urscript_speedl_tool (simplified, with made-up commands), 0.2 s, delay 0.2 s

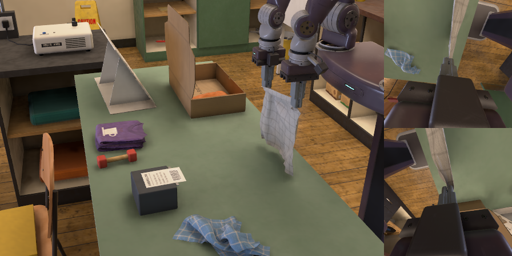R 239 583 1419, 0 100 0, -97 0 -25, 2. L 290 552 1201, 0 100 -1, 97 0 23, 1. Base. Camera 815, 0 47 89, 100 1 0

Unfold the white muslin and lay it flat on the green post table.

right: speedl(in_tool([0.001, 0.062, 0.078, 0.00, 0.00, 0.00]), a=5)
right: rq_move(242)
left: speedl(in_tool([0.000, -0.080, 0.083, 0.00, 0.00, 0.00]), a=5)
left: rq_move(255)
set_base([0.000, 0.000, 0.00])
